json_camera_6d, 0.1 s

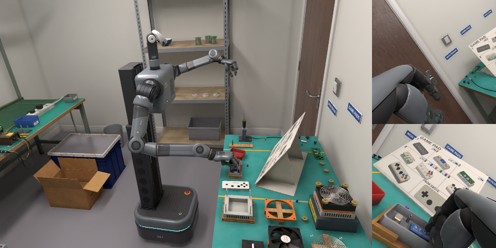R 269 233 1469, 58 76 31, 80 -43 -42, 0, tips 23 44 81, 24 47 124, 6 44 75, -13 40 67. L 353 -369 1973, 38 92 12, -74 23 63, 7, tips 16 -29 124, 25 -63 125, 6 -44 75, -13 -40 67. Base. Camera 910, -8 -90 -44
{"right": {"position": [0.269, 0.233, 1.469], "rotation": [0.187, -0.491, 0.851, 0.796, -0.433, -0.424], "gripper": 0.000, "thumb": [0.023, 0.044, 0.081], "index": [0.024, 0.047, 0.124], "middle": [0.006, 0.044, 0.075], "ring": [-0.013, 0.040, 0.067]}, "left": {"position": [0.353, -0.369, 1.973], "rotation": [-0.551, 0.326, -0.768, -0.742, 0.229, 0.630], "gripper": 0.007, "thumb": [0.016, -0.029, 0.124], "index": [0.025, -0.063, 0.125], "middle": [0.006, -0.044, 0.075], "ring": [-0.013, -0.040, 0.067]}, "base": [0.000, 0.000, 0.000]}

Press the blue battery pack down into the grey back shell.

{"right": {"position": [0.261, 0.234, 1.471], "rotation": [0.187, -0.490, 0.852, 0.795, -0.434, -0.424], "gripper": 0.000, "thumb": [0.024, 0.044, 0.080], "index": [0.024, 0.046, 0.123], "middle": [0.006, 0.044, 0.075], "ring": [-0.013, 0.040, 0.068]}, "left": {"position": [0.353, -0.370, 1.973], "rotation": [-0.551, 0.326, -0.768, -0.742, 0.230, 0.630], "gripper": 0.007, "thumb": [0.016, -0.029, 0.124], "index": [0.025, -0.062, 0.125], "middle": [0.006, -0.044, 0.074], "ring": [-0.013, -0.041, 0.066]}, "base": [0.000, 0.000, 0.000]}
